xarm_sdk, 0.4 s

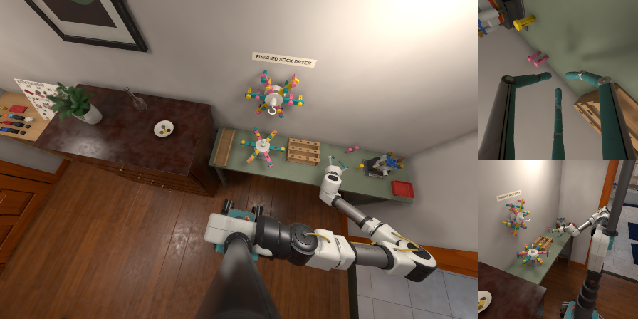R 540 -523 888, 73 -39 -57, 16 90 -41, 34, tips 0 -23 200, 20 12 200, -20 12 200. Base. Camera 61 1 1852, 35 8 -93, 21 -98 -1
arm.set_servo_cartesian([540.2, -523.2, 888.0, -144.5, 45.8, -163.1])
arm.set_gripper_position(164)
arm.move_thumb(0.0, -23.1, 199.6)
arm.move_index(20.1, 11.8, 199.6)
arm.move_middle(-20.2, 11.8, 199.7)
base.move(0.0, 0.0, 0.0)

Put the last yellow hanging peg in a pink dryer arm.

arm.set_servo_cartesian([551.4, -624.4, 896.9, -177.8, 30.0, -210.2])
arm.set_gripper_position(166)
arm.move_thumb(0.0, -23.2, 199.6)
arm.move_index(20.9, 11.4, 199.8)
arm.move_middle(-20.4, 12.0, 199.8)
base.move(0.1, 0.0, 0.0)
